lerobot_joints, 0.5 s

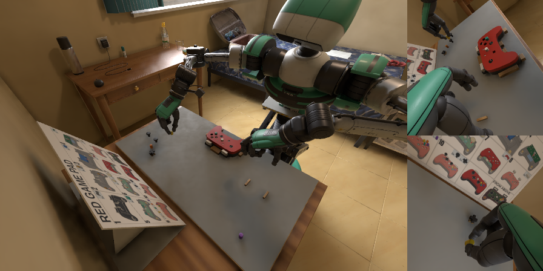R joints 99 64 -76 109 60 -74 52, 603 -265 99, 1 0 -100, 99 -11 1, 1, tips 15 34 124, 16 56 126, 6 45 63, -10 43 56, -22 41 51. L joints 113 52 -89 107 112 -61 -28, 503 73 116, 0 0 -100, -16 99 0, 78, tips 15 0 124, 24 -93 125, 6 -94 125, -10 -40 66, -21 -39 60. Torso joints 134. Base. Camera 913 212 564, -54 -52 -67, -68 73 -2
{"right_j1.pos": 98.7, "right_j2.pos": 64.4, "right_j3.pos": -75.6, "right_j4.pos": 108.7, "right_j5.pos": 60.4, "right_j6.pos": -74.1, "right_j7.pos": 52.1, "right_grip.pos": 1, "right_thumb_x.pos": 15.2, "right_thumb_y.pos": 34.4, "right_thumb_z.pos": 124.4, "right_index_x.pos": 16.4, "right_index_y.pos": 55.6, "right_index_z.pos": 125.9, "right_middle_x.pos": 6.5, "right_middle_y.pos": 44.8, "right_middle_z.pos": 62.9, "right_ring_x.pos": -9.8, "right_ring_y.pos": 42.7, "right_ring_z.pos": 56.1, "right_little_x.pos": -21.9, "right_little_y.pos": 41.3, "right_little_z.pos": 51.0, "left_j1.pos": 112.8, "left_j2.pos": 51.5, "left_j3.pos": -89.1, "left_j4.pos": 107.0, "left_j5.pos": 112.5, "left_j6.pos": -61.5, "left_j7.pos": -28.5, "left_grip.pos": 81, "left_thumb_x.pos": 14.7, "left_thumb_y.pos": -0.4, "left_thumb_z.pos": 124.2, "left_index_x.pos": 23.8, "left_index_y.pos": -93.1, "left_index_z.pos": 125.5, "left_middle_x.pos": 6.0, "left_middle_y.pos": -93.5, "left_middle_z.pos": 125.4, "left_ring_x.pos": -10.1, "left_ring_y.pos": -40.2, "left_ring_z.pos": 66.1, "left_little_x.pos": -21.3, "left_little_y.pos": -38.8, "left_little_z.pos": 59.7, "t1.pos": 133.8, "forward.pos": 0.0, "left.pos": 0.0, "turn_left.pos": 0.0}

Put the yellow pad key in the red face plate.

{"right_j1.pos": 101.6, "right_j2.pos": 53.6, "right_j3.pos": -79.2, "right_j4.pos": 126.1, "right_j5.pos": 54.7, "right_j6.pos": -103.5, "right_j7.pos": 95.7, "right_grip.pos": 0, "right_thumb_x.pos": 16.1, "right_thumb_y.pos": 45.4, "right_thumb_z.pos": 121.3, "right_index_x.pos": 18.1, "right_index_y.pos": 44.4, "right_index_z.pos": 122.0, "right_middle_x.pos": 6.5, "right_middle_y.pos": 45.0, "right_middle_z.pos": 62.8, "right_ring_x.pos": -9.9, "right_ring_y.pos": 43.0, "right_ring_z.pos": 55.7, "right_little_x.pos": -21.6, "right_little_y.pos": 41.4, "right_little_z.pos": 50.8, "left_j1.pos": 113.1, "left_j2.pos": 51.6, "left_j3.pos": -89.0, "left_j4.pos": 107.1, "left_j5.pos": 112.5, "left_j6.pos": -61.6, "left_j7.pos": -28.3, "left_grip.pos": 82, "left_thumb_x.pos": 14.6, "left_thumb_y.pos": -0.4, "left_thumb_z.pos": 124.2, "left_index_x.pos": 23.8, "left_index_y.pos": -93.0, "left_index_z.pos": 125.5, "left_middle_x.pos": 5.8, "left_middle_y.pos": -93.0, "left_middle_z.pos": 125.4, "left_ring_x.pos": -10.1, "left_ring_y.pos": -40.2, "left_ring_z.pos": 66.2, "left_little_x.pos": -21.1, "left_little_y.pos": -38.8, "left_little_z.pos": 59.8, "t1.pos": 132.8, "forward.pos": 0.0, "left.pos": 0.0, "turn_left.pos": 0.0}
